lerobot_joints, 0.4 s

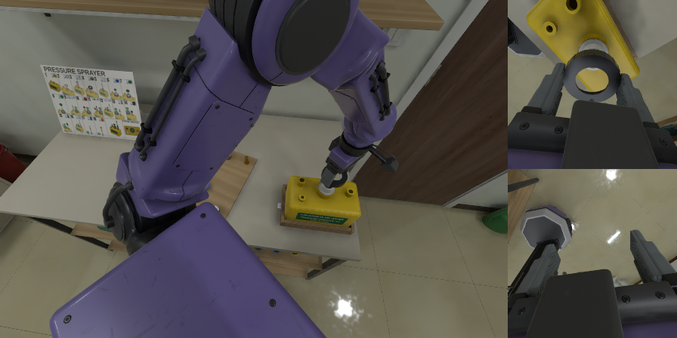R joints 153 6 -54 79 48 -96 -26, 416 -569 465, 0 0 -100, 0 -100 0, 94. L joints 149 -11 11 105 18 -49 109, 484 134 249, 0 0 -100, 100 -9 0, 68. Torso joints 824. Base. Head 48 56. Camera 97 53 748, 37 42 -83, 74 -67 0
{"right_j1.pos": 152.5, "right_j2.pos": 5.8, "right_j3.pos": -53.9, "right_j4.pos": 79.3, "right_j5.pos": 47.8, "right_j6.pos": -95.7, "right_j7.pos": -26.3, "right_grip.pos": 100, "left_j1.pos": 148.6, "left_j2.pos": -11.3, "left_j3.pos": 11.0, "left_j4.pos": 104.9, "left_j5.pos": 18.2, "left_j6.pos": -49.2, "left_j7.pos": 108.9, "left_grip.pos": 73, "t1.pos": 823.7, "forward.pos": 0.0, "left.pos": 0.0, "turn_left.pos": 0.0, "pan.pos": 48.1, "tilt.pos": 56.0}

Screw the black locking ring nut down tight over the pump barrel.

{"right_j1.pos": 152.5, "right_j2.pos": 5.9, "right_j3.pos": -53.8, "right_j4.pos": 79.2, "right_j5.pos": 47.8, "right_j6.pos": -95.7, "right_j7.pos": -26.3, "right_grip.pos": 100, "left_j1.pos": 145.3, "left_j2.pos": -12.0, "left_j3.pos": 10.4, "left_j4.pos": 104.5, "left_j5.pos": 17.5, "left_j6.pos": -45.8, "left_j7.pos": 107.6, "left_grip.pos": 68, "t1.pos": 823.6, "forward.pos": -0.3, "left.pos": 0.0, "turn_left.pos": 0.0, "pan.pos": 48.1, "tilt.pos": 56.0}
